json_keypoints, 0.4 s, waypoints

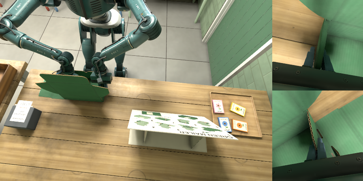R 510 -97 24, 44 -16 -88, -34 -94 0, 2. L 508 113 26, 46 4 -89, -2 -100 -6, 18. Base. Camera 847 316 829, -40 -1 -91, -6 100 2
{"right": {"points": [457.6, -77.8, 129.9, 514.2, -86.2, 23.8, 506.6, -107.2, 23.8]}, "left": {"points": [452.9, 108.5, 132.3, 507.8, 94.3, 24.8, 508.5, 132.6, 27.0]}, "base": [0.0, 0.0, 0.000]}

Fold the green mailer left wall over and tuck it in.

{"right": {"points": [457.4, -78.0, 125.0, 514.1, -86.6, 19.1, 507.3, -105.4, 18.9]}, "left": {"points": [453.7, 112.4, 129.3, 509.7, 101.6, 23.2, 510.1, 121.9, 23.3]}}
